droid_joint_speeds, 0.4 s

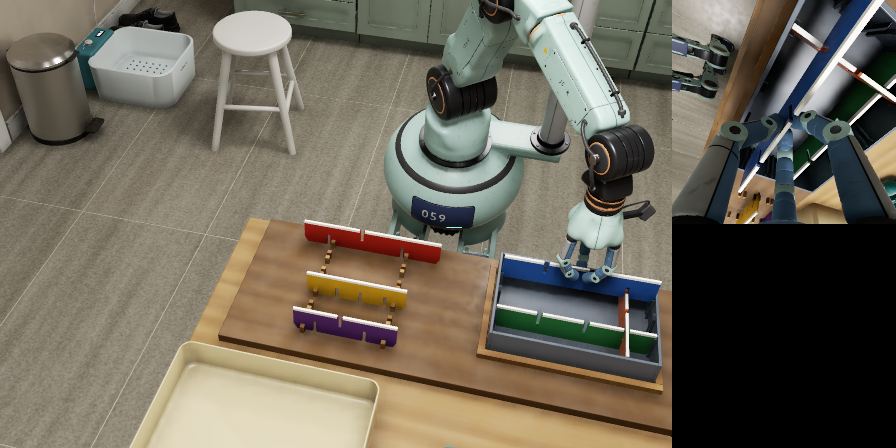R joints -35 15 90 -8 65 37, 407 274 103, 2 0 -100, 100 1 2, 6, tips 0 -8 146, 10 7 147, -10 7 147. Torso joints 152. Base. Camera 1412 103 1085, -70 -18 -69, -26 97 1

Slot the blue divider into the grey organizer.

[0.01, 0.02, 0.04, 0.00, -0.06, 0.00, 1.00, 0.000, 0.000, 0.000, 0.000, 0.000, 0.000, 0.000, 0.000, 0.000, 0.000, 0.000, 0.000, 0.000]
